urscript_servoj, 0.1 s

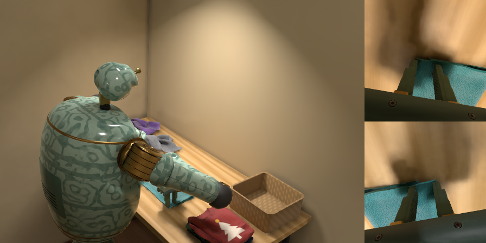R joints 65 29 -90 121 89 -110 37, 337 -75 21, 6 1 -100, -100 -1 -6, 27. L joints 77 47 -104 128 83 -92 24, 341 175 21, 7 0 -100, 100 -2 7, 27. Torso joints 318. Base. Camera -548 -1109 1041, 60 68 -42, 76 -64 6
servoj([1.1340, 0.4982, -1.5792, 2.1048, 1.5584, -1.9222, 0.6468]) # right
rq_move(193) # right
servoj([1.3397, 0.8219, -1.8114, 2.2414, 1.4495, -1.6003, 0.4164]) # left
rq_move(192) # left
set_torso([0.318])
set_base([0.000, 0.000, 0.0000])

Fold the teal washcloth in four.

servoj([1.1287, 0.4977, -1.5795, 2.0990, 1.5503, -1.9174, 0.6404]) # right
servoj([1.3340, 0.8203, -1.8131, 2.2381, 1.4417, -1.5968, 0.4152]) # left
set_base([0.000, 0.000, 0.0002])
